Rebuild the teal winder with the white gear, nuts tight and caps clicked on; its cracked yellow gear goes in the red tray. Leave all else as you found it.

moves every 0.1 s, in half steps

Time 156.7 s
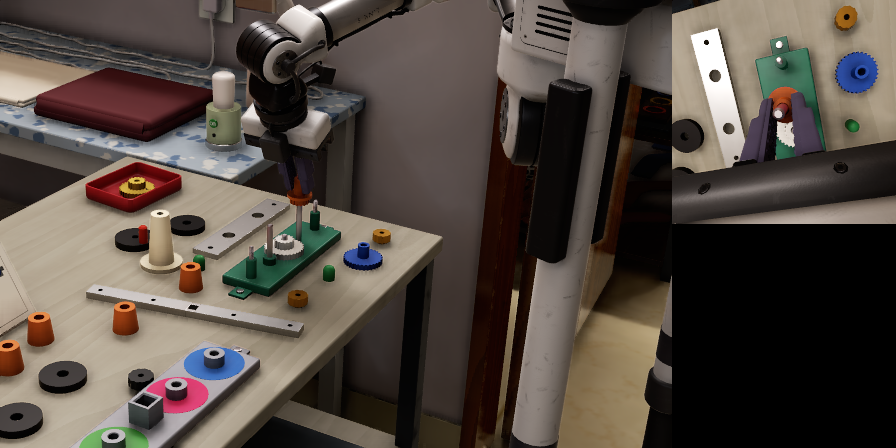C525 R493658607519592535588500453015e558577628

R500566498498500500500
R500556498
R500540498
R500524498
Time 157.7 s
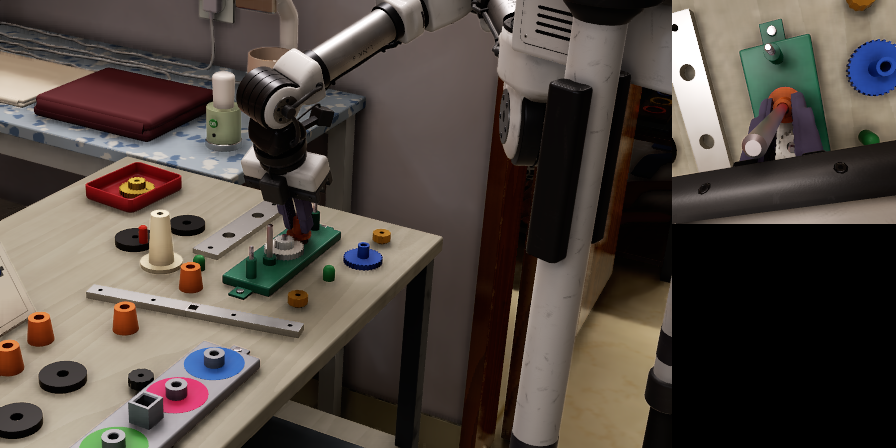C525 R493671607519592535588500453015e555585630

hold
hold
hold
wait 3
R500498500
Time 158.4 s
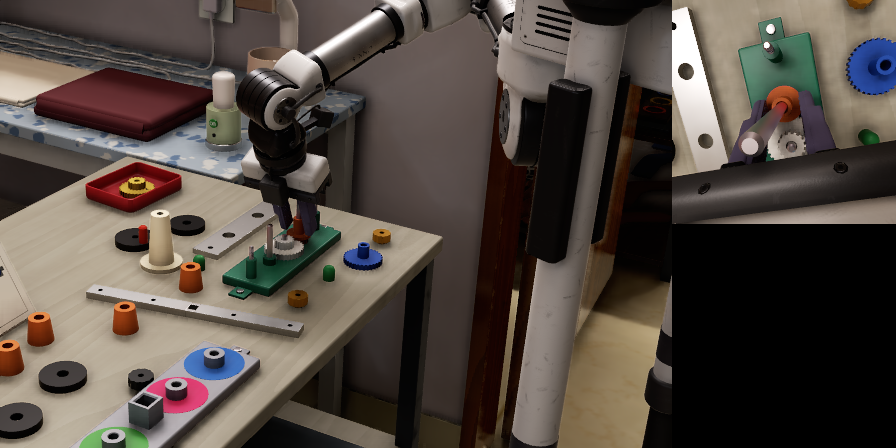C525 R493671607519592535588500453028e555585630

hold
hold
hold
R500488500
R500472500
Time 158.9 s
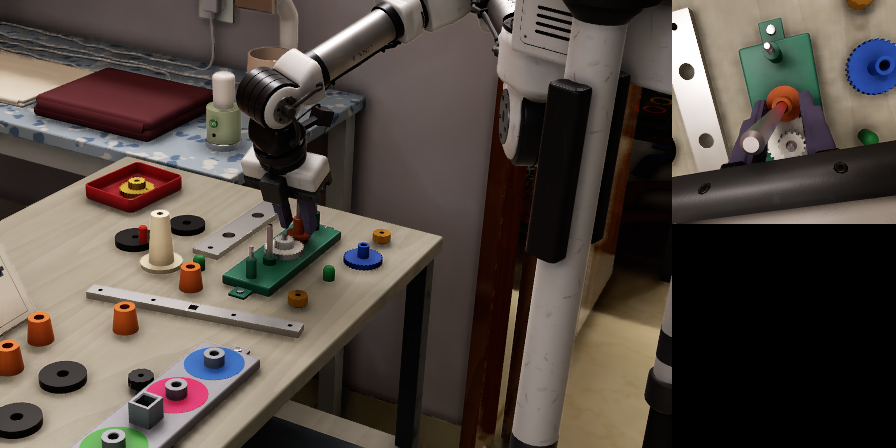C525 R493671607519592535588500453028e555584630

R500448502
R500428502
R500410502
R502404500e527456488
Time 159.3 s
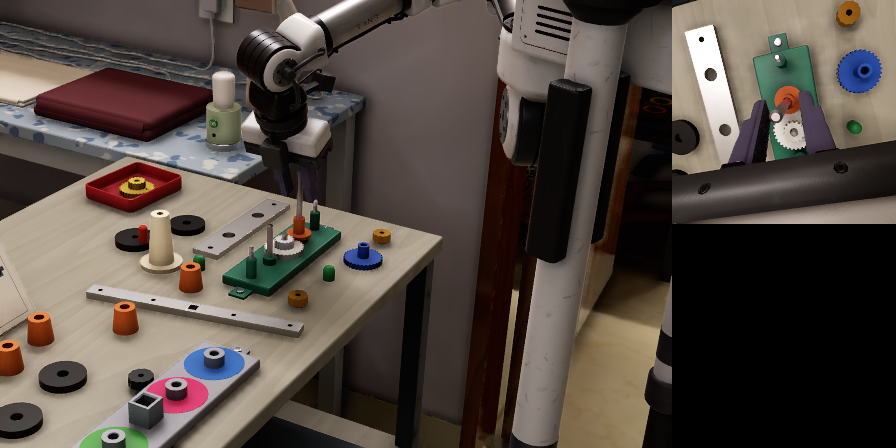C525 R493659607518592534588500453028e559576628

R504408500498500500500
R510418497496500502500
R524438494490500505500
R539464489485500509500
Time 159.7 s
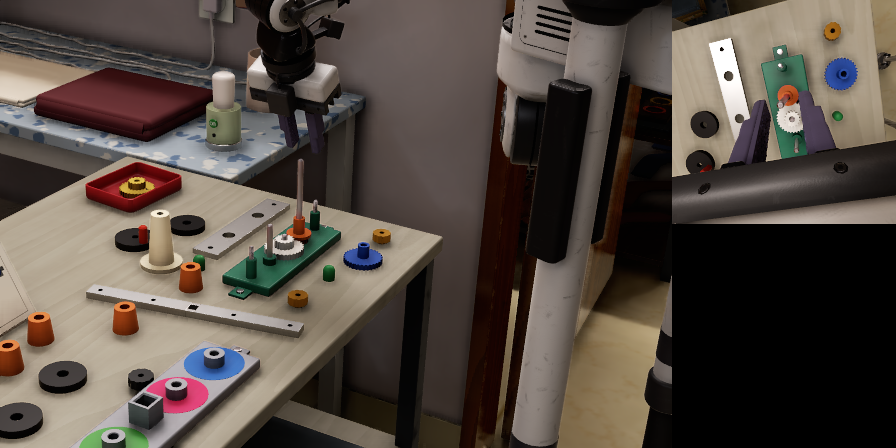C525 R495639606516594531589500454028e567569625

R553496484477500512500
R563524479471500514500
R566552477469500515500
R562572477471500514500
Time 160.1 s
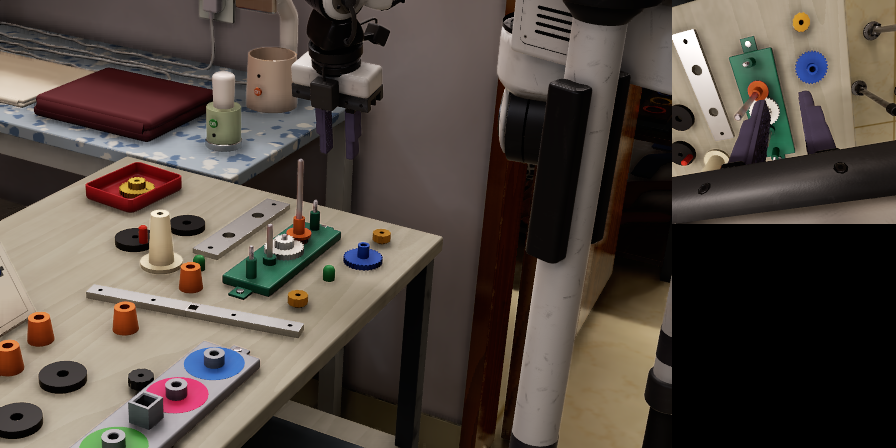C525 R506641603508598516589500454028e589578625

R549588482477500512500
R535596487483500507500e561582491
R519592492490500505500
R508582495
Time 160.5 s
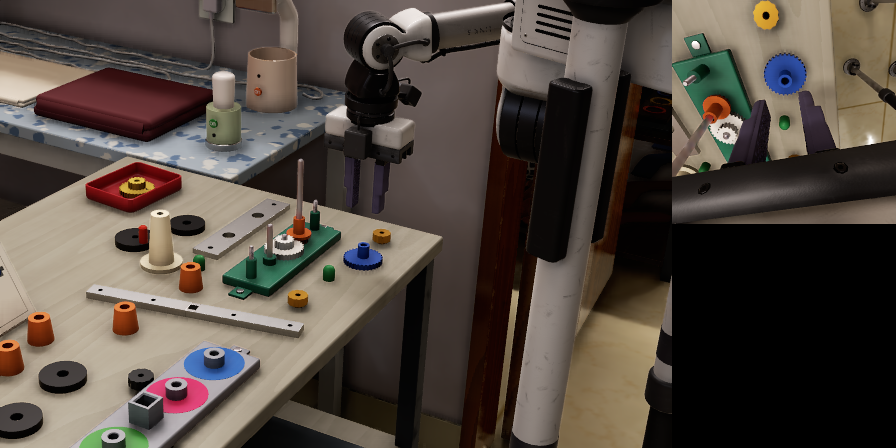C525 R516662599500600500589500454028e603595623

R500560498
R498538500
R500518502
hold
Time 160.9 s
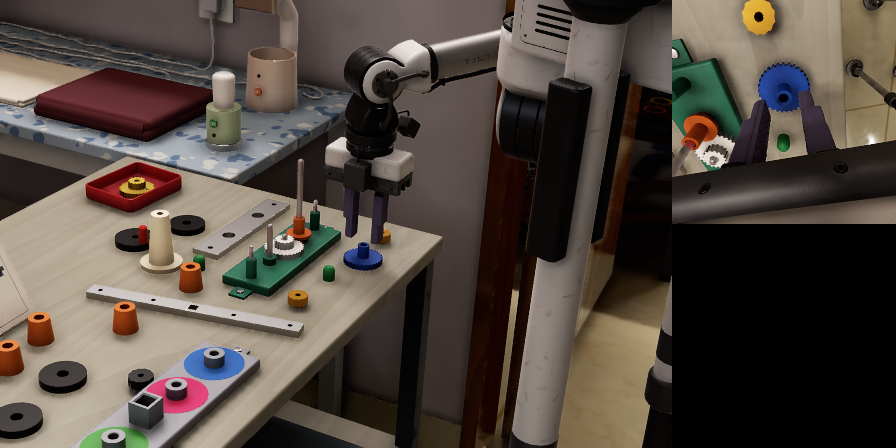C525 R516671599500600500589500454028e602599624

hold
hold
R500504502
R500508502
R500518502
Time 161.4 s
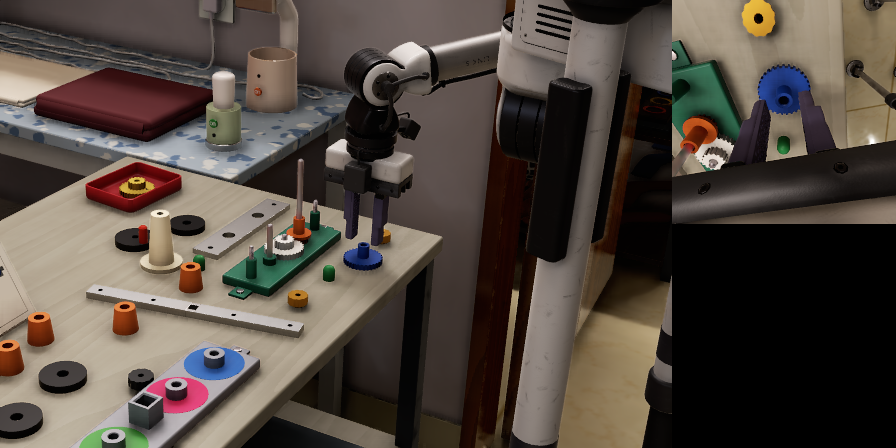C525 R516672600500600500589500453028e602600624

R500526500
R500526500
R500520500
hold
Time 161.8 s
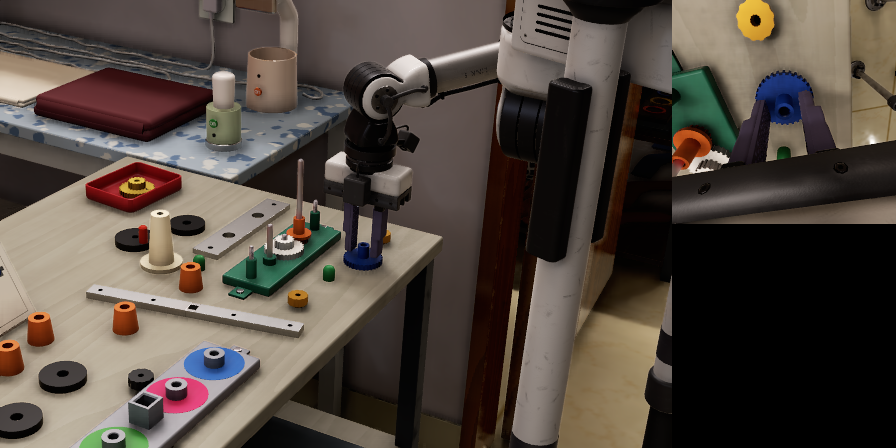C525 R516677600500600500589500454028e602602624

hold
R500500498
R500500498500500500472
R500500500
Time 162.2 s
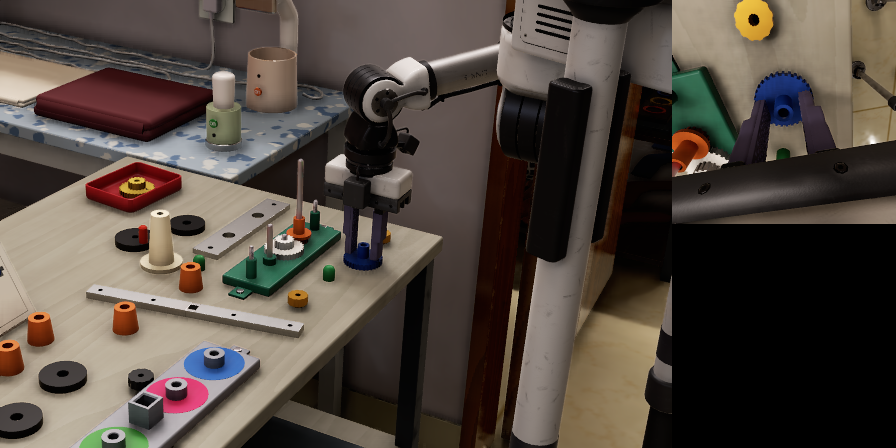C525 R516677599500600500589500454028e602602624

hold
hold
hold
hold
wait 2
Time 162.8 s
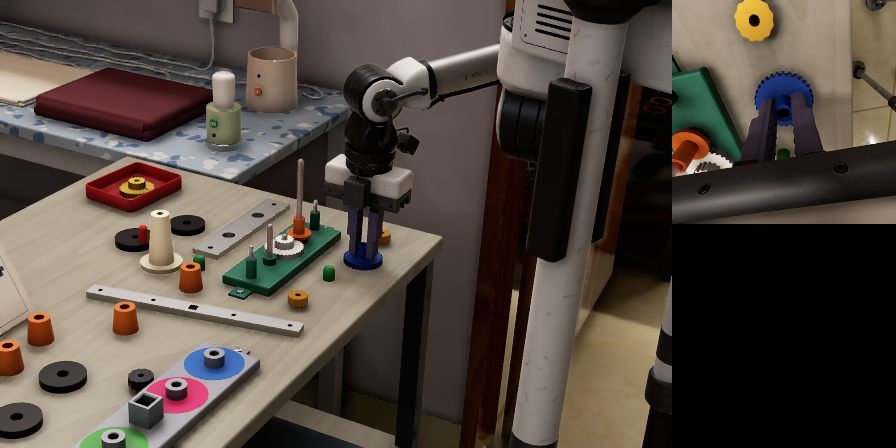C525 R516677600500600500589500454015e602602624

R500486500
R500470500
R500442500
R498420500
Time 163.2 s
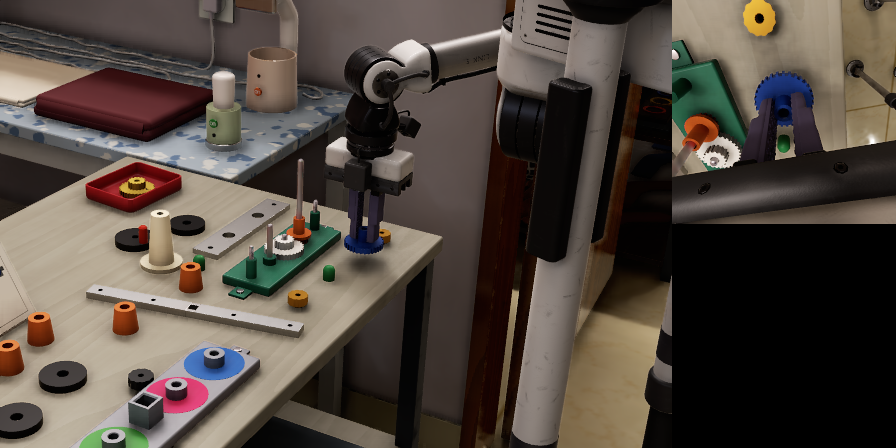C525 R516671600500600500589500453015e602599623

R484410495
R465414489
R436436479
R416460473e394482533
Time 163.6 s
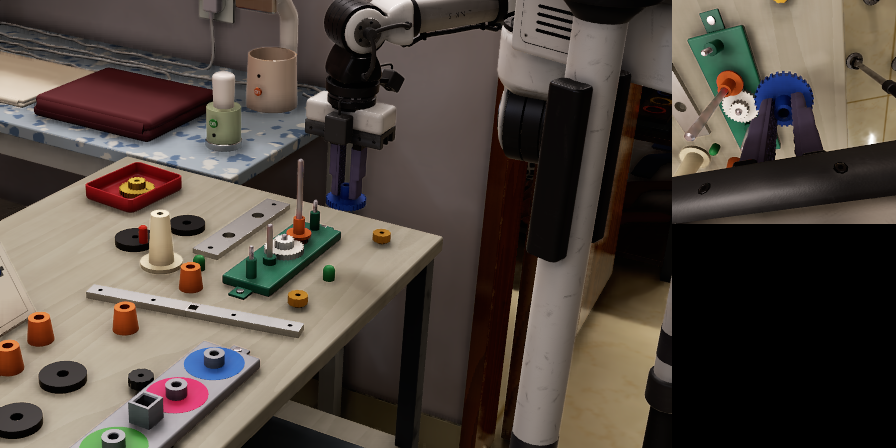C525 R506653596500600500589500453015e595590626

R401482468
R401496468
R414510473
R432520479
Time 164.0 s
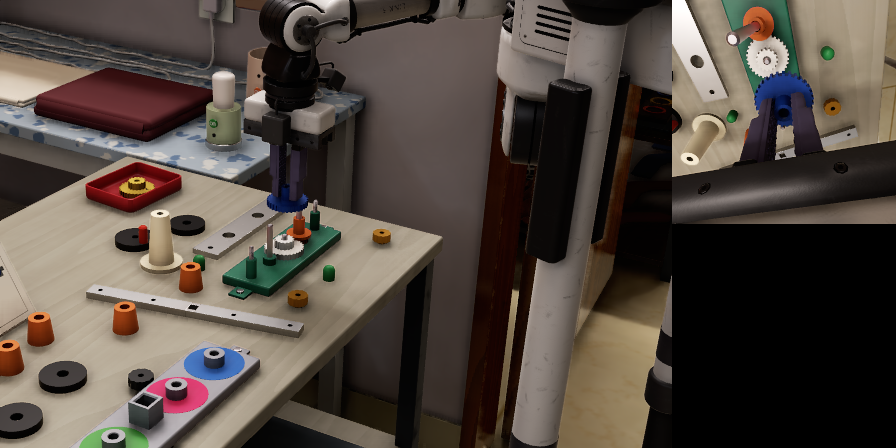C525 R487653590500600500589500454015e570588631

R459526487
R481528491
R496518498
hold
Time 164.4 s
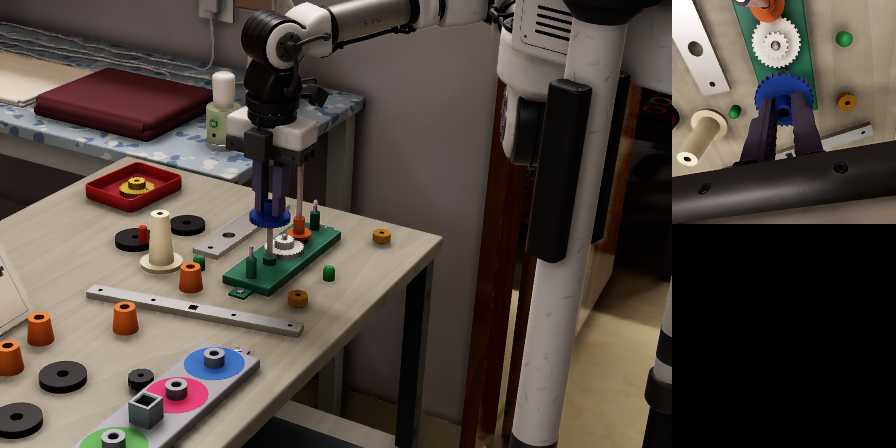C525 R483657589500600500588500453015e563590631

R500500500
hold
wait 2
R500508500
R500516502
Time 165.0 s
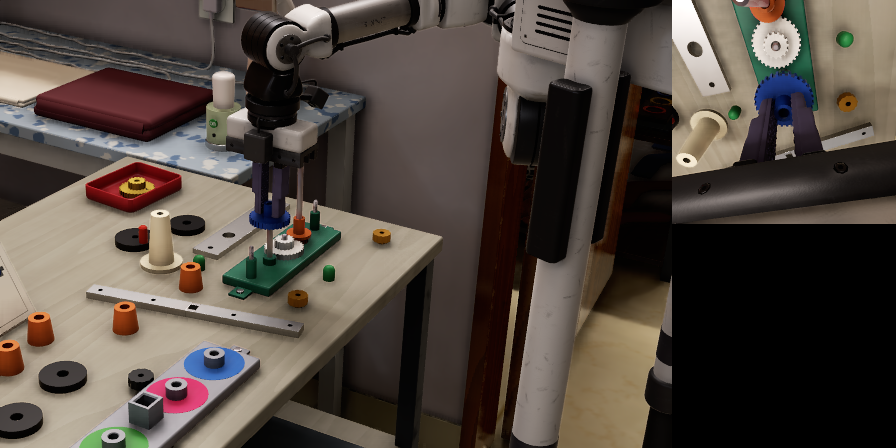C525 R483658589500600500589500453015e563590631

R500524500
R500528500498500500500
R500542500
R500552500
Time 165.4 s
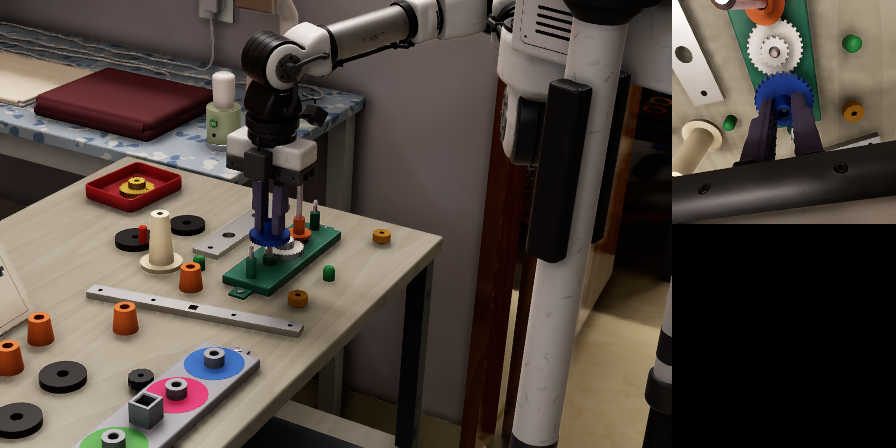C525 R483666589500600500589500453015e563594632

R500546498
R500530498
hold
R500504500
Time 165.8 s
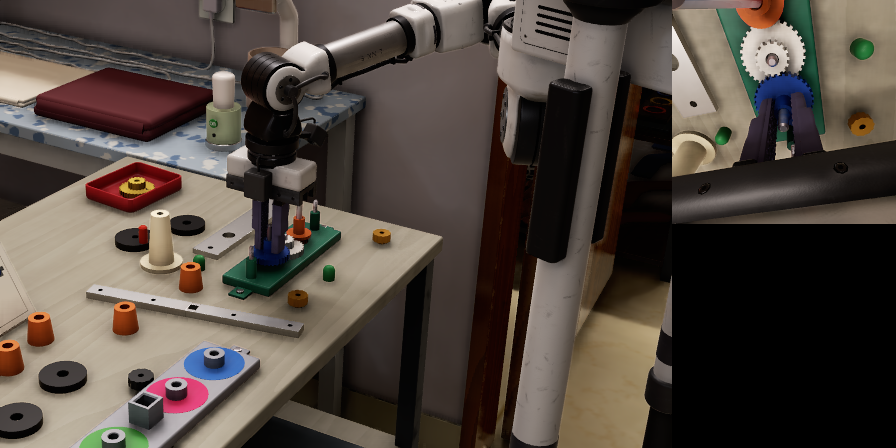C525 R483671589500600500589500454015e562597632

hold
hold
R500502500500500500513
hold
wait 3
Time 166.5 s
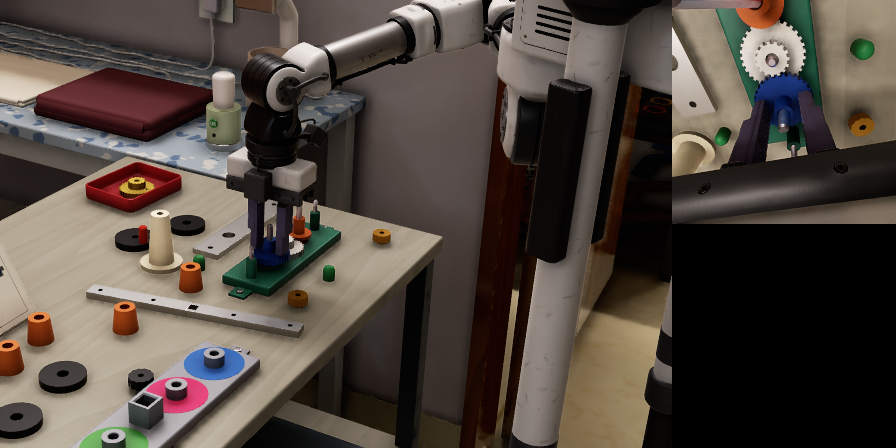C525 R483671589500600500589500454028e562597632

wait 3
R500490500
R500478500
R500460500
R500446502500500498523e504478498
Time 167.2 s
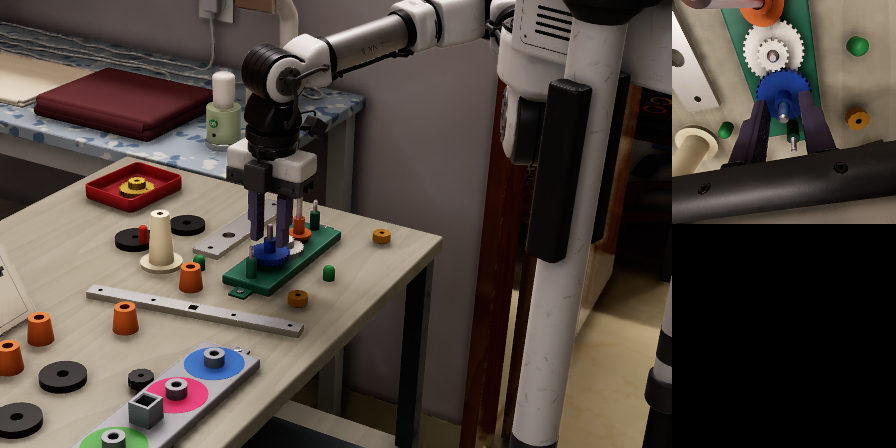C525 R483667589500600500589500453028e562595632

R497440512e508474497
R492444525e510478497
R485458543
R481478560500502500500
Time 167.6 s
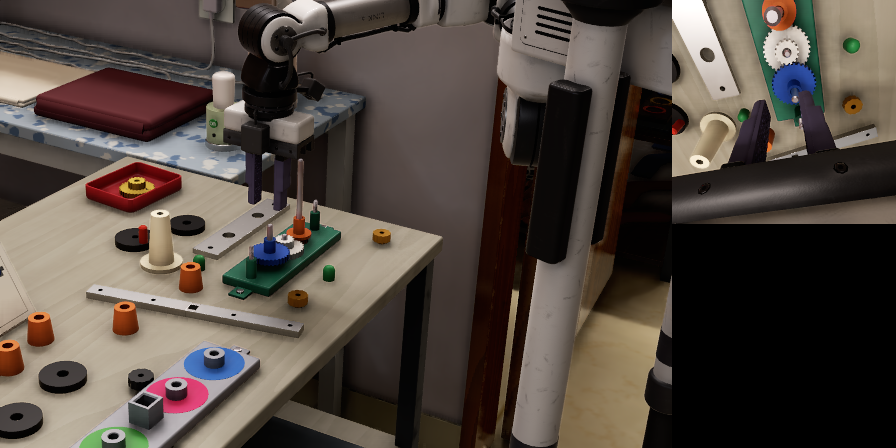C525 R482655594500600500589499454028e564590631

R476502572
R472522580
R470544583
R472562578
